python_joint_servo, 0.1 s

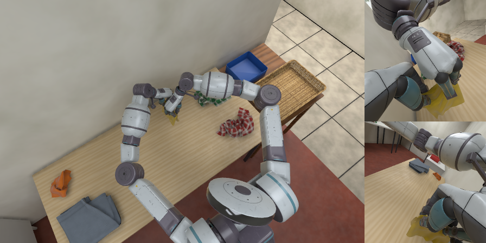R joints 131 40 -93 88 124 -67 -48, 767 -78 244, 0 0 -100, -1 100 0, 0, tips 22 43 154, 31 63 155, 5 64 154. L joints 118 17 -71 65 104 -78 -43, 854 -79 247, 0 0 -100, 0 100 0, 0, tips 22 -43 154, 30 -63 155, 6 -63 154. Torso joints 377. Base. Camera 165 208 1500, 38 -21 -90, -56 -83 -4
right.servo_j([2.279, 0.707, -1.628, 1.536, 2.156, -1.163, -0.833])
right.gripper.move(0.000)
right.move_thumb(0.022, 0.043, 0.154)
right.move_index(0.031, 0.063, 0.155)
right.move_middle(0.005, 0.064, 0.154)
left.servo_j([2.059, 0.293, -1.236, 1.128, 1.815, -1.359, -0.757])
left.gripper.move(0.000)
left.move_thumb(0.022, -0.043, 0.154)
left.move_index(0.030, -0.063, 0.155)
left.move_middle(0.006, -0.063, 0.154)
torso.move(0.377)
base.move(0.000, 0.000, 0.000)

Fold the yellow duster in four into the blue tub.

right.servo_j([2.280, 0.706, -1.628, 1.536, 2.155, -1.163, -0.831])
right.move_thumb(0.026, 0.082, 0.136)
right.move_index(0.028, 0.036, 0.142)
right.move_middle(0.007, 0.052, 0.148)
left.servo_j([2.059, 0.294, -1.235, 1.127, 1.815, -1.359, -0.759])
left.move_thumb(0.026, -0.084, 0.136)
left.move_index(0.028, -0.037, 0.143)
left.move_middle(0.007, -0.052, 0.148)
base.move(0.001, -0.034, 0.000)
